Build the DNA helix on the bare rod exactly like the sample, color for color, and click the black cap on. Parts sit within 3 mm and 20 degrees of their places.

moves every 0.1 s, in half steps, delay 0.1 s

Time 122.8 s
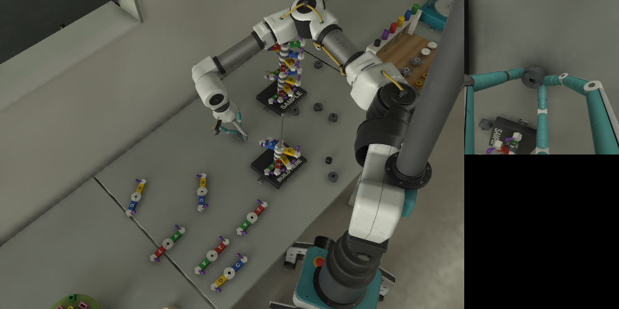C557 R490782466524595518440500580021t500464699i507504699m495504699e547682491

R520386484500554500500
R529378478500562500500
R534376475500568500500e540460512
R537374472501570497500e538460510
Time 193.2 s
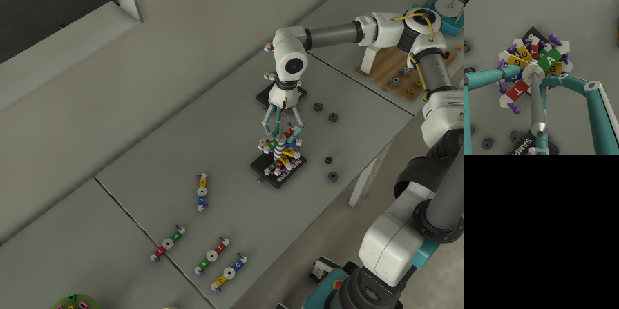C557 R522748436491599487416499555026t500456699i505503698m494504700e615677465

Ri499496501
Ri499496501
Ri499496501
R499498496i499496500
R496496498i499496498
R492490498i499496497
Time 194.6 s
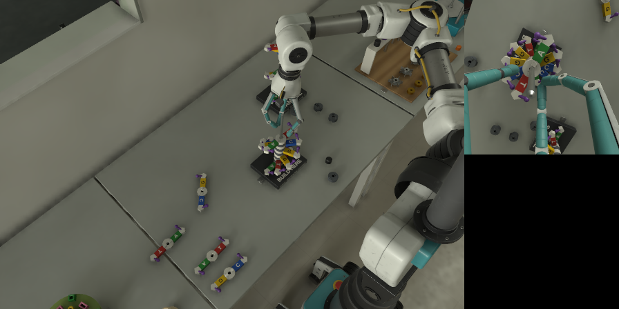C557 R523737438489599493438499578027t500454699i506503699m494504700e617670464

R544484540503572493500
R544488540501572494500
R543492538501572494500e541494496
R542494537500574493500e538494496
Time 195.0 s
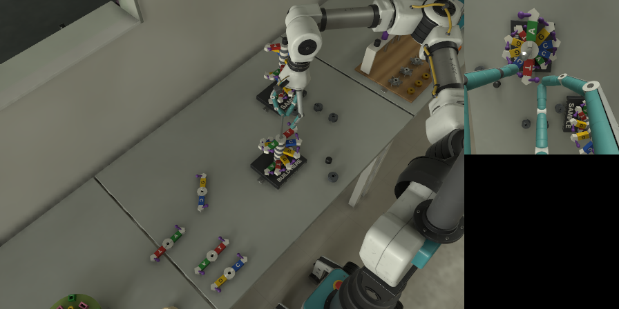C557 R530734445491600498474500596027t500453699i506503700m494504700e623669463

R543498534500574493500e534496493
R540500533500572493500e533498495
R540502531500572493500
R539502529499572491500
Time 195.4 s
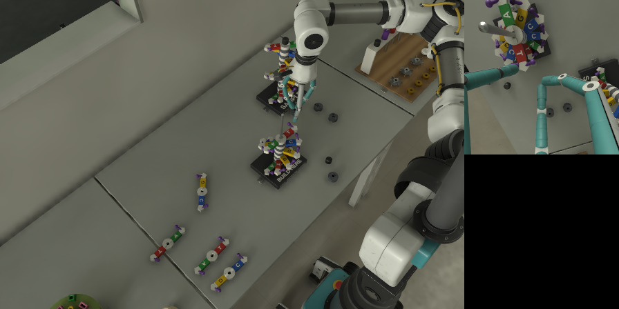C557 R537734452494600501514500599027t500453699i506503700m494504700e629668463

R538504527497572492500
R539506524497572492500
R537510523497572495500
R536510521497574495500
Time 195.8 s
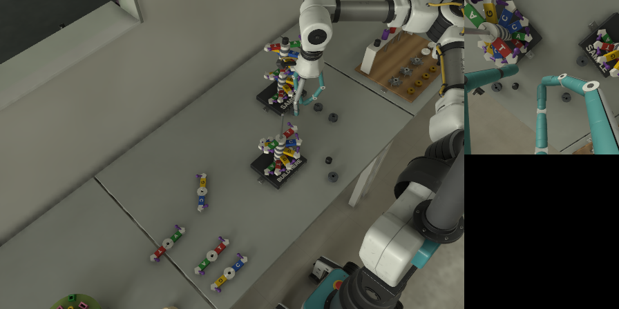C557 R544735457499600500552500586027t500453699i506503700m494504700e633668462

R535512520495574496500
R534512518494574495500e533508495
R535514515494572495500e532508493
R532516515495572496500e533508492
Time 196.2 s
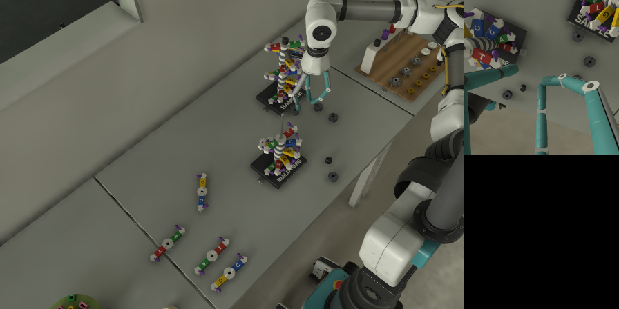C557 R550737460501600498582501558027t500453699i506503700m494504700e638670461

R532518515493572497500
R529518514493572497500
R528520512492572498500
R527522511493572500500
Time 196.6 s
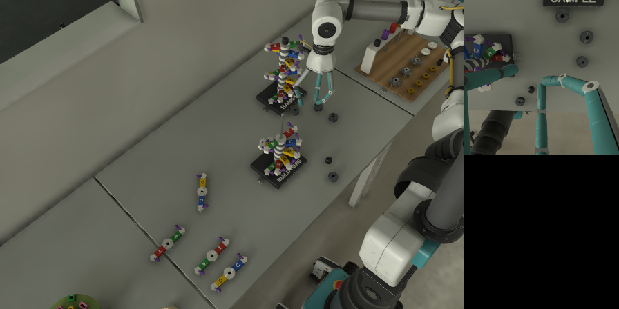C557 R555740463501600493598501521027t500453699i506503700m494504700e643672460

R524524510493572500500
R521524510494572502500
R518526509494572502500
R516526509494572502500
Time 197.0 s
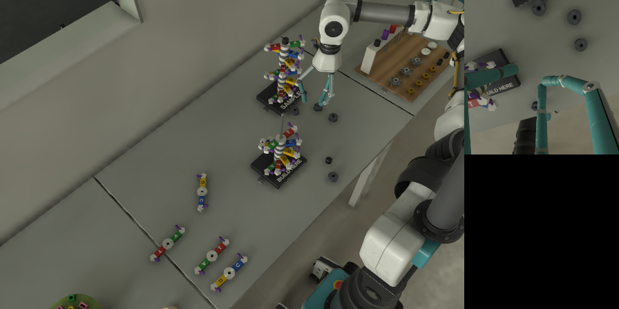C557 R559744465497599489598501481027t500453699i506503700m494504700e648675459

R514528510494574502500e537510487
R510528510493574505500
R506528513493574505500
R502528513495572506500
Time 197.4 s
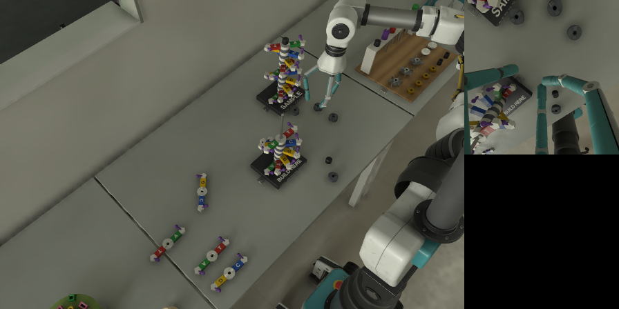C557 R560749467491599488582500443027t500453699i506503700m494504700e654677457

R497530514496572505500
R491530516496572505500
R485530517496572505500
R481530518497572507500
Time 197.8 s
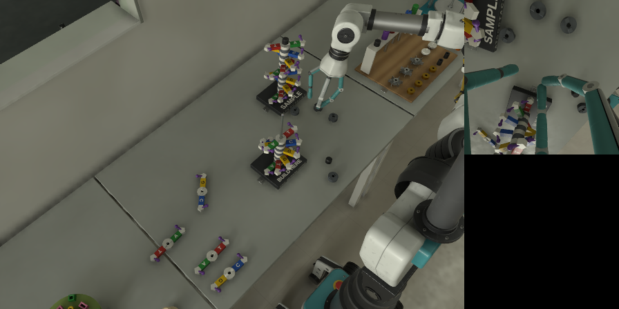C557 R560754470484598490554500416027t500453699i506503700m494504700e658679455

R475528520498572508500
R471528522500572507500
R467528523500574507500
R464528525500574507500e480498509
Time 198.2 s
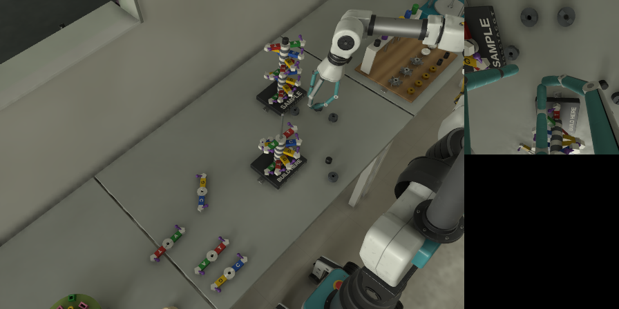C557 R556759474478597497516500401027t500453699i506503700m494504700e658681455

R459530526500574507500e476496511
R457532529501572509500e469496514
R454536529503570508500
R456540528502566506500
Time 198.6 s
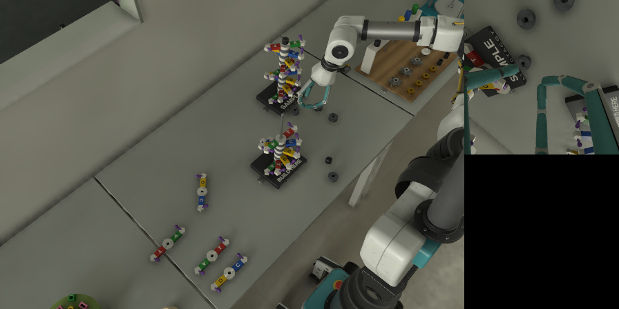C557 R549764479474596506476500403027t500453699i506503700m494504700e654680457

R460540523503558505500
R466542518503546505500
R476540514502528503500
R484536509501514502500
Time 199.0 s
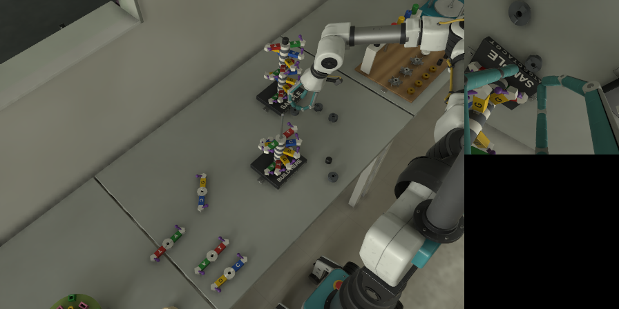C557 R543771484475596516445500416027t500453699i506503700m494504700e646681460

R492526503
R497518499
hold
R499502498
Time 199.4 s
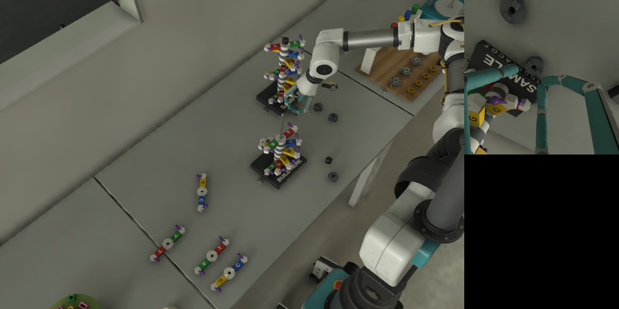C557 R541777486476595518440500420027t500453699i506503700m494504700e643682461

hold
hold
hold
R501504497
R501510497
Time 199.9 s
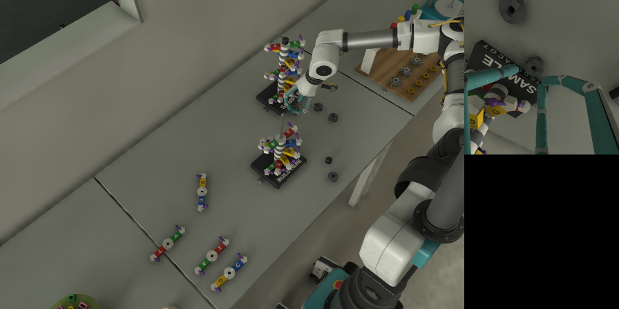C557 R541777486476595518440500420027t500453699i506503700m494504700e643682461

R501520497
R499526498
R501530497
R499528498
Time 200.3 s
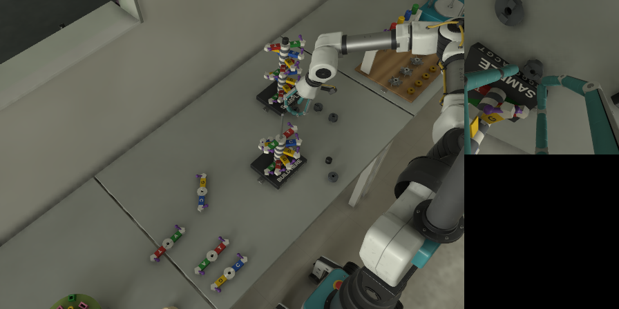C557 R541781486476595518440500420027t500453699i506503700m494504700e642683461

R501522497
R501516497
hold
hold
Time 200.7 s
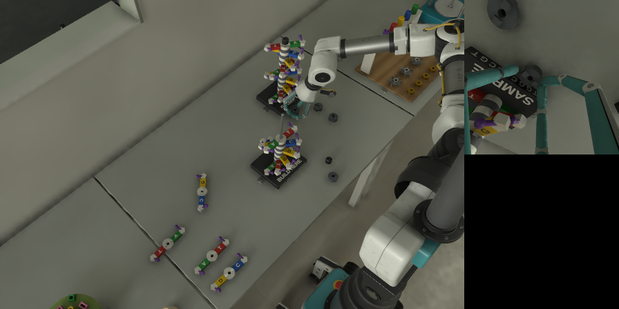C557 R541785486476595518440500420027t500453699i506503700m494504700e641685461

hold
hold
Rt500511500
hold
hold
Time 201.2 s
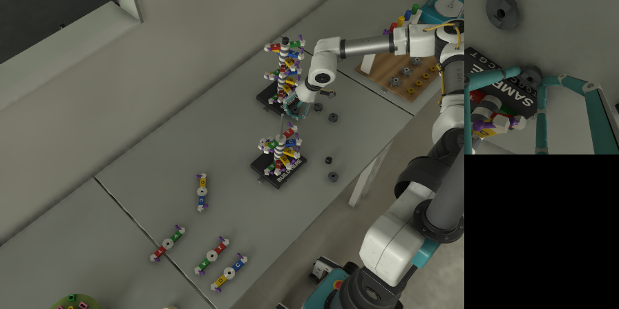C557 R541785486476595518440500420023t500460699i506503700m494504700e641685461

Rt500505500
Rt500507500i500498499m501498498
Rt500508500m502496498
Rt500508499i499496498m502495497
Rt500508499i498494498m502493498
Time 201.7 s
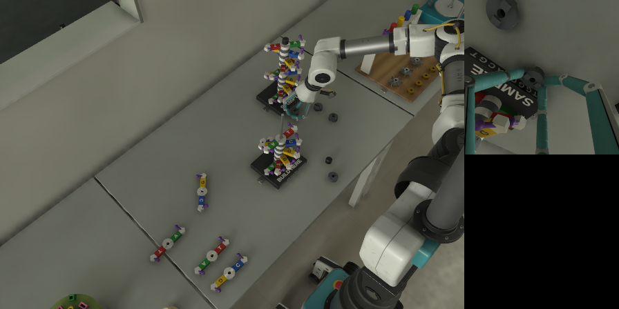C557 R541785486476595518440500420022t500464700i506505700m494505699e641685461

Rt500508498i497493498m503492498
hold
hold
R498478494500498500500e506490498
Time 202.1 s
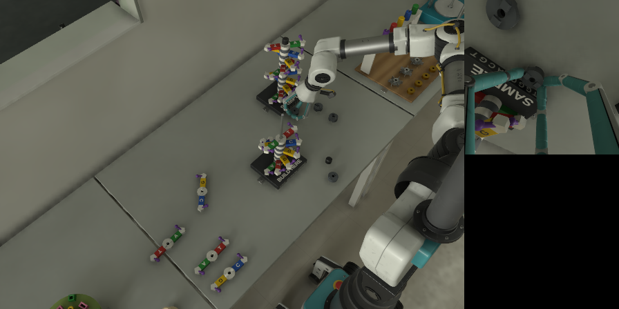C557 R541785486476595518440500420021t500464700i506504699m494503699e641685461

R498456489500496500500e512482497
R496420476500490500500e520474494
R494396463500482500500e522472493
R489376445500474500500e525468490
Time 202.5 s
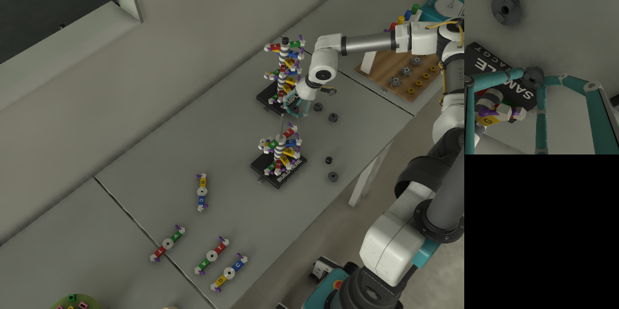C557 R540780485475595518442500419021t500464700i506504699m494503699e642682461

R486366430500468500500
R483362419500462500500
R483364412499456498500
R481366411499452498500
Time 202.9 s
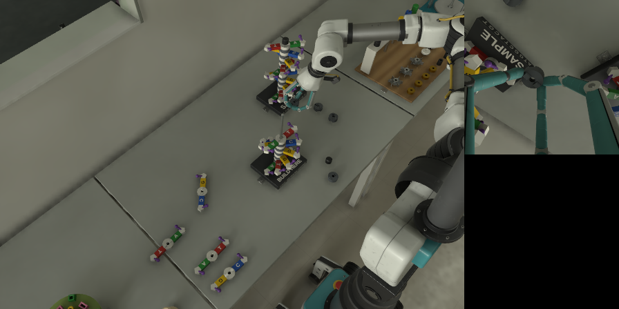C557 R538759475472595514456500410021t500464700i506504699m494503699e646677460

R479366410499448498500
R475366408500448500500e484460499
R472368406500448500500e474454501
R464372401500452500500e461450503
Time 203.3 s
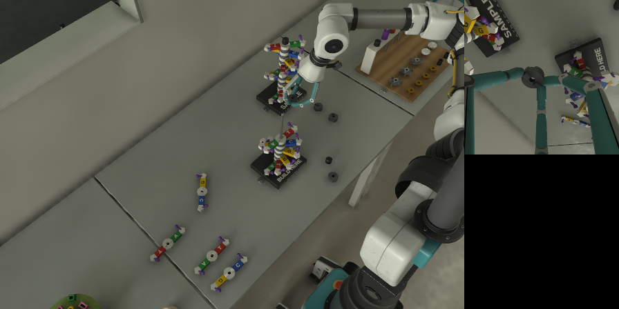C557 R535738461470595506482500402021t500464700i506504699m494503699e645672459

R460378399500458500500e449450503
R458392396500466500500e446450503
R458406396500474500500
R462434402500484500500
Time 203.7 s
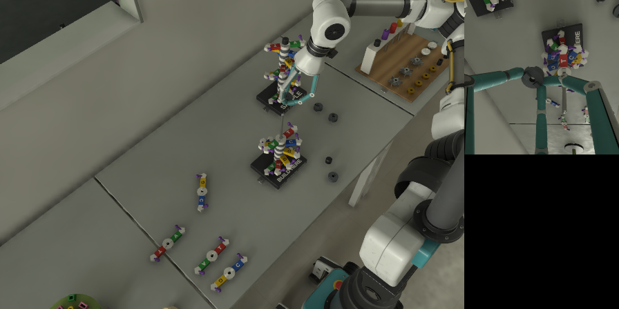C557 R528719445470595499506500400021t500464700i506504699m494503699e637663460

R466458414
R475480435
R483494451
R490500468
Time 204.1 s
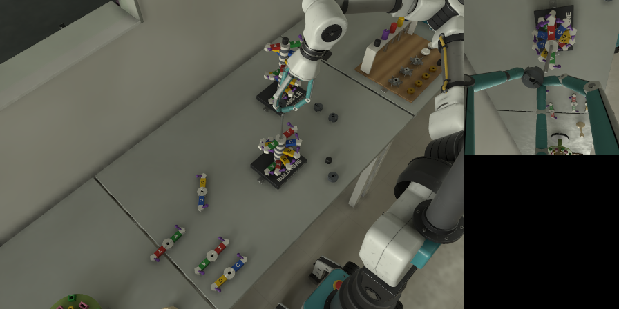C557 R523710431470595497513501401021t500464700i506504699m494503699e627656460

R494502480
hold
hold
hold
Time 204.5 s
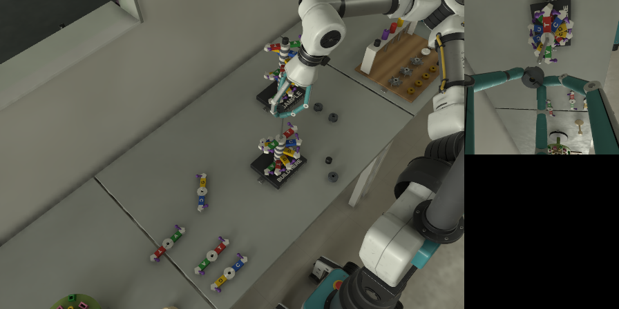C557 R521711427470595496513500401021t500464700i506504699m494503699e625655460

R499498496500498500500
hold
R501498497
R501498497500500500500
hold
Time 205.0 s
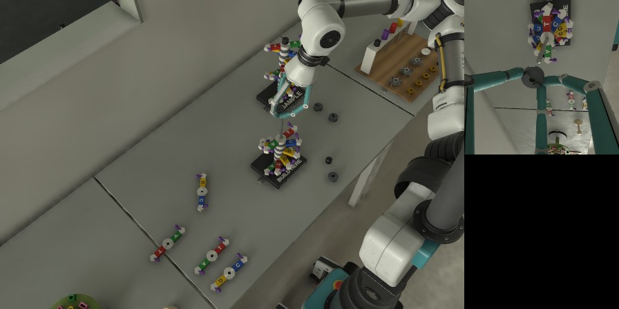C557 R521711427470595496514500401021t500464700i506504699m494503699e625656460

R507500500501504497500
R513502501503506493500
R517504503503506493500
R517506503503506493500
R513508501503504493500
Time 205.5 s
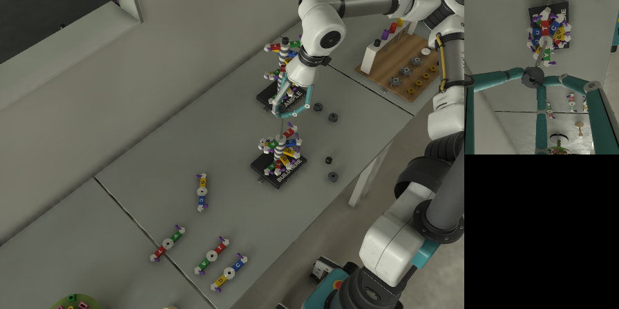C557 R523712427472596497511500401021t500464700i506504699m494503699e625655460

R509510499
R503512498
R501514497
R501516497
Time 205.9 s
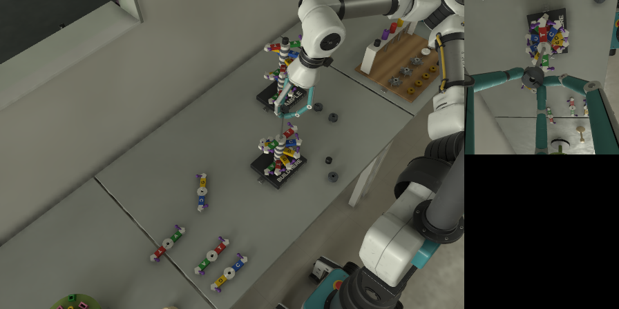C557 R525713428475597499510501400021t500464700i506504699m494503699e625655460

R501518497
R499524496e512510504
R499534496e509512503
R499550496e509522506
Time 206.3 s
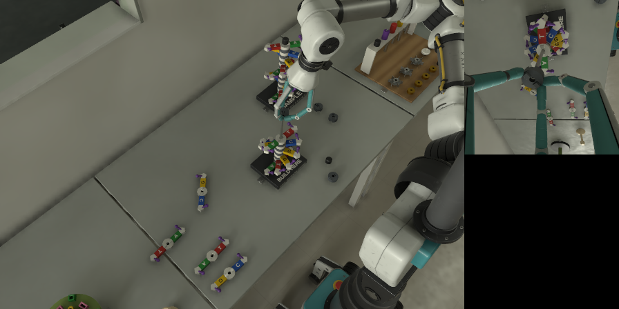C557 R525717428475597499510501400021t500464700i506504699m494503699e625656460

R501566497e507528507
R501582497e507538510
R501592497e507538510
R501590497
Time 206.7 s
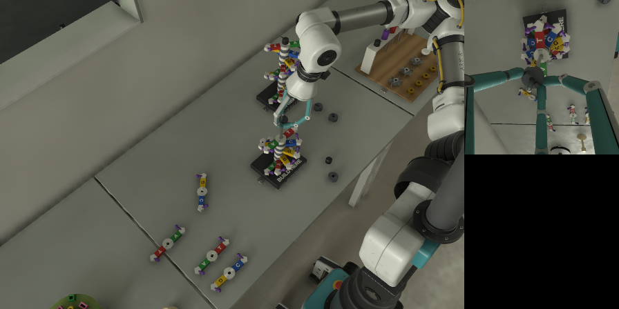C557 R525727428475597499510501400021t500464700i506504699m494503699e625660461

R501582497
R501566497
R501548497
R501532497
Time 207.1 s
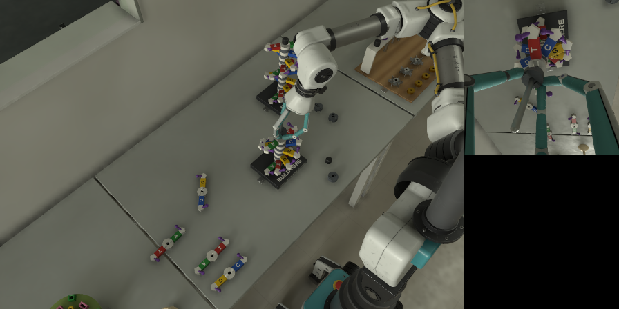C557 R525740428475597499510501400021t500464700i506504699m494503699e625665463

R501520497
R501512497
hold
hold
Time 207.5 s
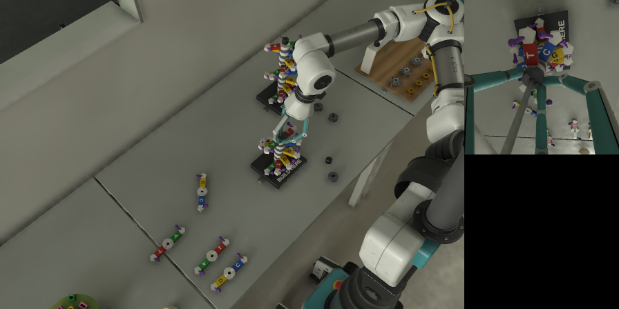C557 R525745428475597499510501400021t500464700i506504699m494503699e624667463

hold
Rt500486500i499499501m501500501
Rt500482500m502500501
Rt500481500
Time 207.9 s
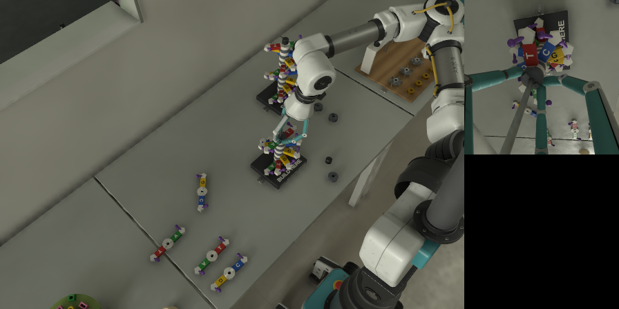C557 R525745428475597499510501400026t500456700i505503700m493503700e624667463

Rt500498500m503499499
Rt500507500i500498500m504499498
Rt500509500i500497499m504498497
hold
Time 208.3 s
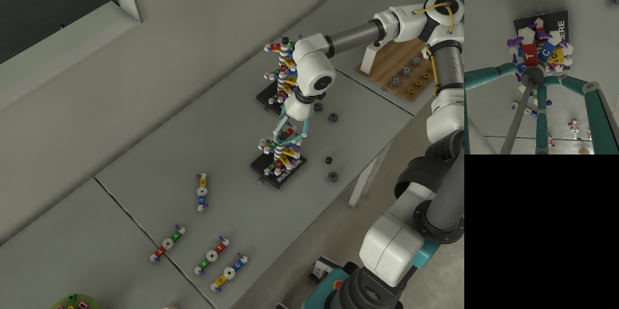C557 R525745428475597499510501400029t500451700i506504700m494504700e624667463

hold
hold
R502496492
R501492487
R507480488
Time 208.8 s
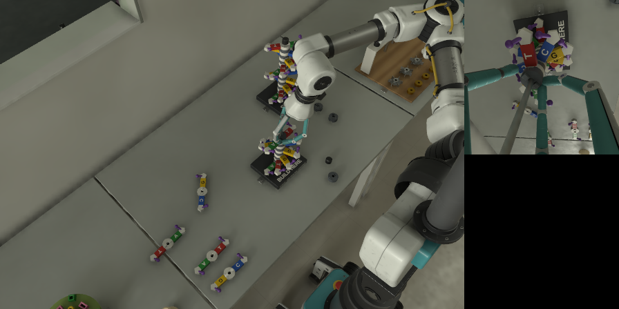C557 R525745428475597499510501400027t500454700i506503700m495504699e624667463

R509464492i499501500m499500501
R511440495500496500500
R502420496500492500500e514474493
R473412492500486500500e484466494
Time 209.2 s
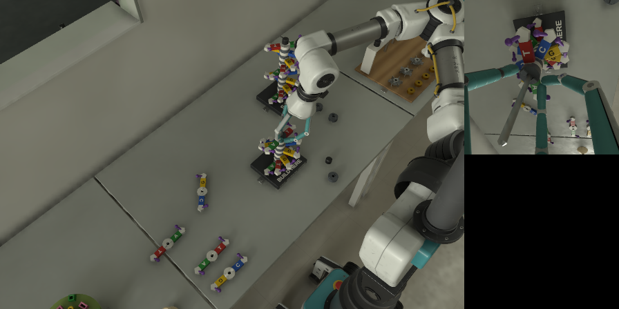C557 R526741427475597499510501401027t500454700i506503700m495503699e625666463

R437414485500482500500t500499500e449460496
R399432470498476501500e407464496
R375452455498472501500
R365478437499470503500
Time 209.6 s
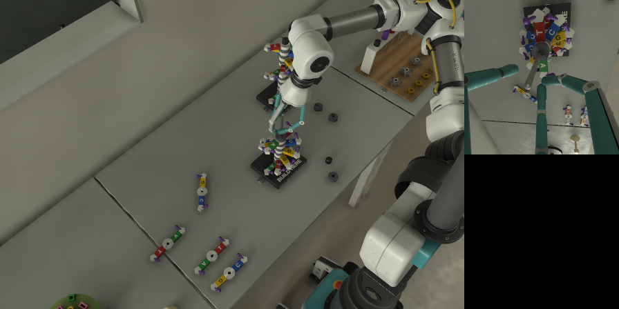C557 R519728425475597496519501402028t500453700i506503700m494503700e618659462

R363500424499470503500
R370522412499470503500
R375534406499468503500
R382546402499468506500e368524467
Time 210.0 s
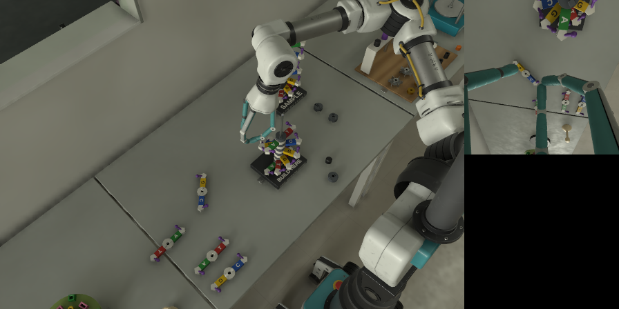C557 R497726414476597491535500406028t500453700i506503700m494503700e594657459

R387554398499468506500
R392562399498470504500
R395566397498470504500
R397570399498472504500
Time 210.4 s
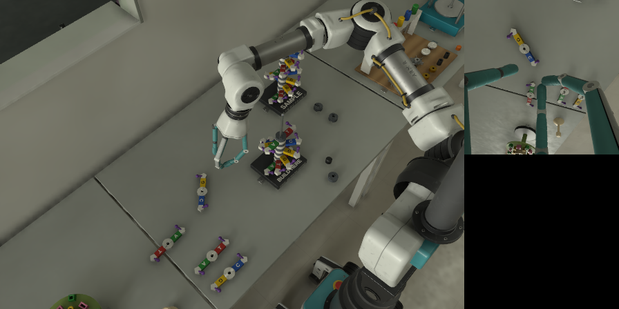C557 R478735399477596486551500414028t500453700i506503700m494503700e572661452

R398572398499474503500
R401576398499476503500
R402578400499478503500
R404584403498480504500
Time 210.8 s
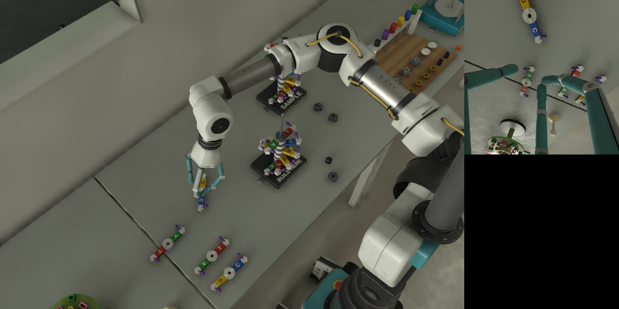C557 R462746382478596482564500423028t500453700i506503700m494503700e553670441

R407588406499482503500
R414592411499488503500
R423592419
R441584436
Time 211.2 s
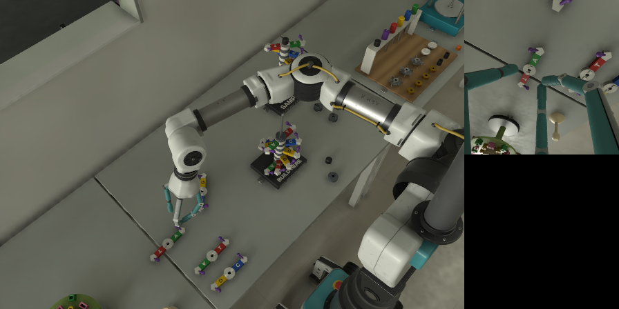C557 R447760367480596479571499430028t500453700i506503700m494503700e538681427

R458574453
R475558471499500503500
R486542483
R493526490
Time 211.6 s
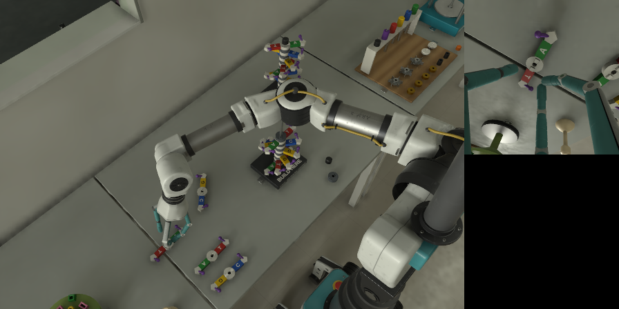C557 R439773359480596478572499431028t500453700i506503700m494503700e531690416

R497516495
hold
R502504499
hold
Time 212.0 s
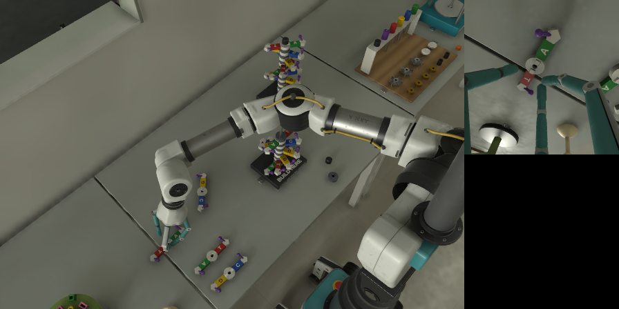C557 R437777358479595478572500431028t500453700i506503700m494503700e530692415

hold
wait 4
R500498500
hold
hold
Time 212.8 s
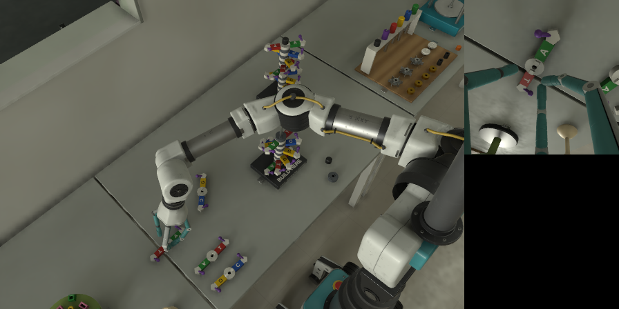C557 R438777358479595478572500431028t500453700i506503700m494503700e530692415

R502498499
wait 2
R502504499
R503512498
R503522498
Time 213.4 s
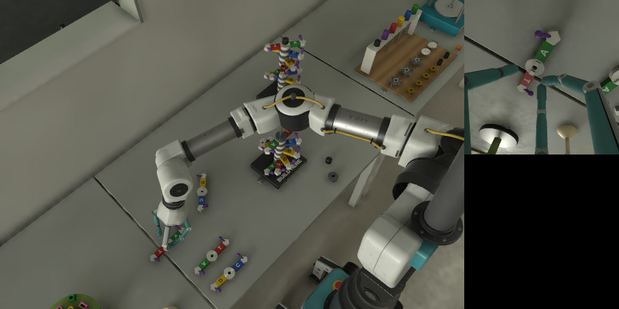C557 R438778358479595478572500431028t500453700i506503700m494503700e531692415

R502528499
R501530497
R501528497
R502524496
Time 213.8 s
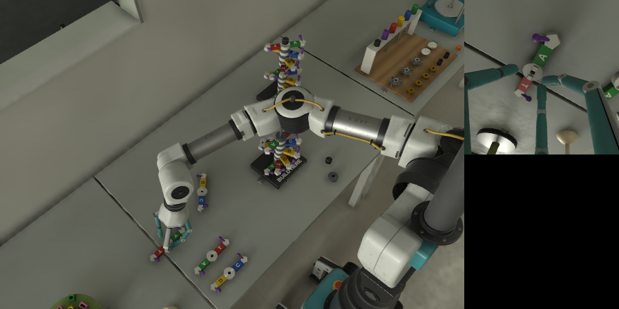C557 R438782358479595478572500431028t500453700i506503700m494503700e531695415

R502516499
hold
hold
R501500497
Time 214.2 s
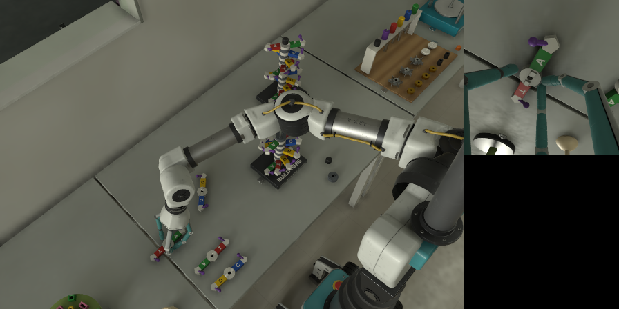C557 R438785358479595478572500431028t500453700i506503700m494503700e531697414

hold
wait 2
Rt500511500
hold
hold
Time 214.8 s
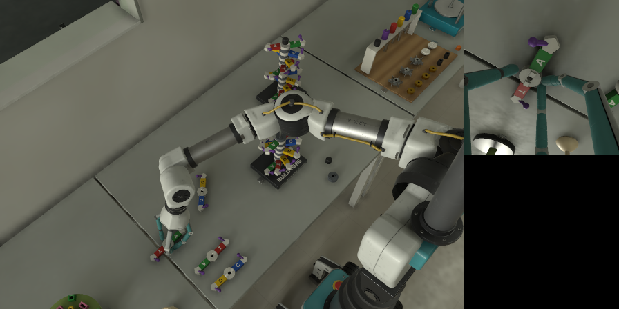C557 R438785358479595478572500431026t500456700i506503700m494503700e531697414

Rt500506500
Rt500509499i498499499
Rt500510498i498498499m501497499
Rt500511497i498496498m502496498
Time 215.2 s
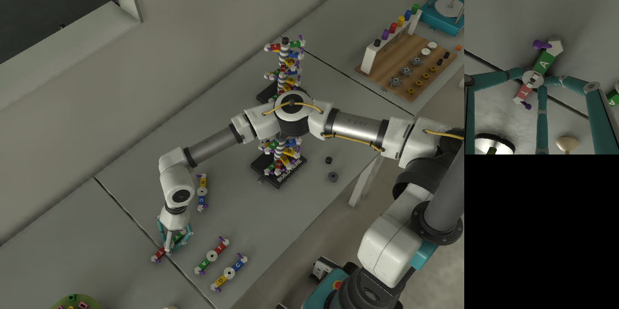C557 R438785358479595478572500431022t500464700i506505700m494505700e531697414

Ri498493498m503493498
Ri498490497m504491497
hold
hold
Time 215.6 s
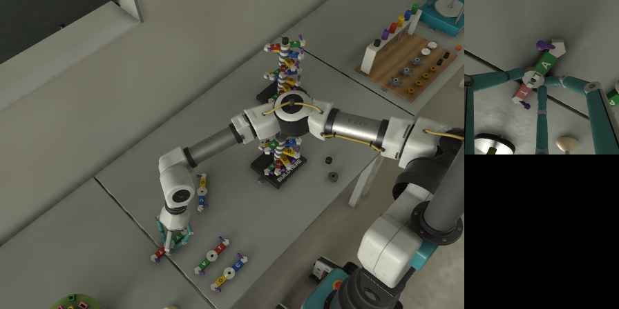C557 R438785358479595478572500431021t500464699i506505699m494504700e531697414

hold
R506478501
R513456505
R531426520500498500500
R551406535500494500500
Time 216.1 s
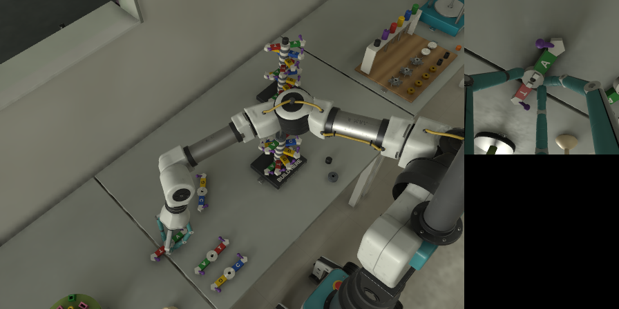C557 R438783358479595478572500431021t500464699i506504699m494504699e531695415

R573392550500488500500e552428583
R587386559500484500500
R597386567500482500500
R602392571499480498500
